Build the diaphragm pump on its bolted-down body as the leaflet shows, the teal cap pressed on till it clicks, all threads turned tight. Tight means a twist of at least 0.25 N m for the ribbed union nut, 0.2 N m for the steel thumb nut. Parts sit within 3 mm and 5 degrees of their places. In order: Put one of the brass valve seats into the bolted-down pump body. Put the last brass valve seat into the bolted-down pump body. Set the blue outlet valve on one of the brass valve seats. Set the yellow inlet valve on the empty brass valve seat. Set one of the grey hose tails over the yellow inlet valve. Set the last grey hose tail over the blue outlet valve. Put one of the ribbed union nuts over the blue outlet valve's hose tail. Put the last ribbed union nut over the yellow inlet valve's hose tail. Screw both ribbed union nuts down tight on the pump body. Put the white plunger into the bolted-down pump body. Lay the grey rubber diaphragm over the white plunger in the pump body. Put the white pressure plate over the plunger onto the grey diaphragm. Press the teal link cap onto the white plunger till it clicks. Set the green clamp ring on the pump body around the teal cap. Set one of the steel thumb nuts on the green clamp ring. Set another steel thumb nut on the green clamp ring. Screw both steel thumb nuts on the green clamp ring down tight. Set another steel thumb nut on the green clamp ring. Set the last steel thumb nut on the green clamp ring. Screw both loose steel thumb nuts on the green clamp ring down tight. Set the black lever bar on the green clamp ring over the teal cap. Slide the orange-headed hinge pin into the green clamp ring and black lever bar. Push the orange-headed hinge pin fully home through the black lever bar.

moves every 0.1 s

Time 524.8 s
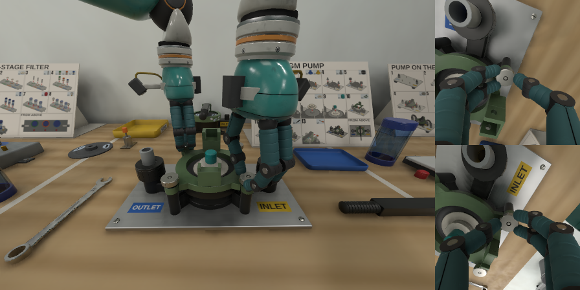C525 R512531293500600500543500410015t500483645i512516646m488515646e584461284 L479531324500600500481500598016t500516644i512483646m488484646e418459284 E500525

R501500500499558500500 L501499500500558499500t500491497i500508497m500506498
R501499500499558500500t500511496i500492497m500492497 L500499500500558499500t500490496i500509497m500507498
R501499499499555501500t500508497i500494498m500494498 L500499500501555500500t500492497i500507498m500506498
R501499499500543501500t500503499i500498499m500498499 L500499500501543500500t500497499i500502499m500502499
R500500500500528500500t500499500i500501500m500501500 L500499501501528500500t500501500i500499500m500499500
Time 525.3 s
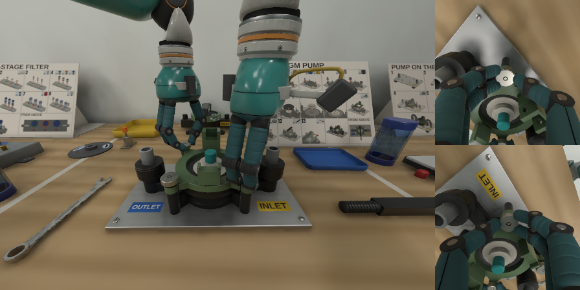C525 R512531293500600500446500416016t500483645i512516646m488516646e585460284 L480530324500600499573501568016t500516645i512483646m488483646e418461284 E500525

R500500500500504499500t500498500i500502500m500502500 L499499501500504500500t500503500i500498500m500498500
R500500500500481500500t500497500i500503500m500503500 L499499501500481500500t500503500i500497500m500498500
R499500500500462500500 L499500501500461500500i500498500
R499500500500449500500e499498500 L500501500499448500500e501494500
R499500500501443499500 L500500500499444500500
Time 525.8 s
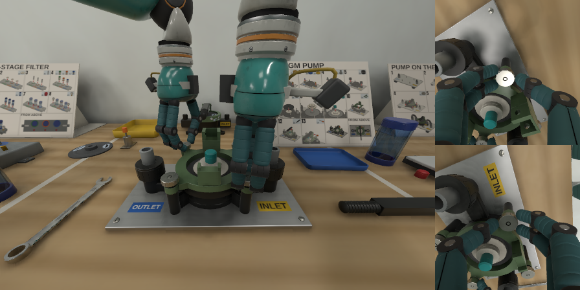C525 R512531293500600500486500401023t500479645i512519646m488519646e584460284 L479530324500600500538500592023t500519645i512480646m488480646e418460284 E500525

R500499500501442499500i500501500m500501500 L499499500499443501500
R499500499500443500500t500499500i500501500 L499500500499443501500
R499500500501445500500t500503500i500496500m500497500 L500500500500444501500t500498501i500503501m500503501
R500500500501456500500t500502500i500498500m500498500 L500500500500456500500t500499500i500501500m500501500
R500500500500471500500t500506498i500495498m500495498 L499500499500472500500t500494499i500505499m500505499
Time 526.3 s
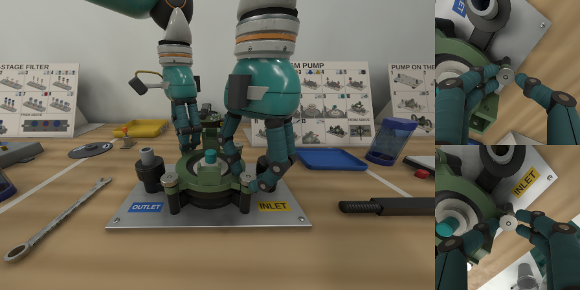C525 R512531293500600500576500435021t500481645i512518646m488518646e584461284 L479530325500600500443500582021t500519645i512481647m488482647e418458284 E500525

R500500500500496500500t500500501i500499500m500499500 L499500500500496500500t500488496i500510497m500509497
R500500500500519500500t500505498i500496499m500496499 L500500500500519500500t500491497i500508498m500507498
R501500500500539500500t500510496i500492498m500493498e499496500 L501500500500539500500t500491497i500508498m500507498
R501500500499552500500t500514494i500489496m500490496 L501500500500552500500
R501500500499556500500m500491497 L501500500501556499500
